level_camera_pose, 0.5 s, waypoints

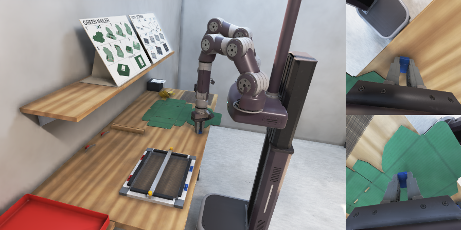R 211 604 1456, 0 100 0, 65 0 -76, 20. L 180 667 1171, 1 100 -1, -93 1 -38, 20. Base. Camera 681, 2 44 90, 100 -4 0
R553651614500600500565500424020 L545667543501600499407501462020 B500500500

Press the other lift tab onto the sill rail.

R553651614500600501565501424000 L545652543501600499407501462000
